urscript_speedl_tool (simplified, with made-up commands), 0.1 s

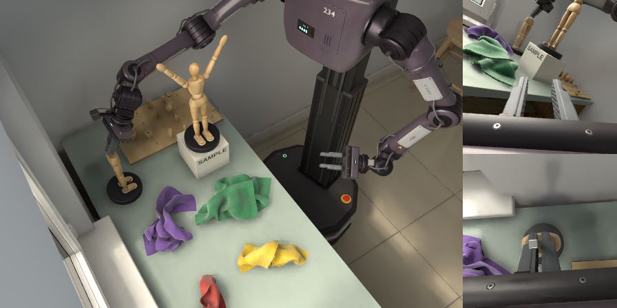R -410 1213 883, -42 86 -27, -55 -1 84, 4. L 304 1366 939, -99 -12 5, 9 -43 90, 30. Base. Camera 2207, -1 82 58, 100 2 0

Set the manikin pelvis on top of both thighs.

right: speedl(in_tool([-0.012, -0.002, 0.016, 0.00, 0.00, 0.00]), a=5)
right: rq_move(253)
left: speedl(in_tool([0.000, 0.000, 0.000, 0.00, 0.00, 0.00]), a=5)
left: rq_move(186)
set_base([0.000, 0.000, 0.00])
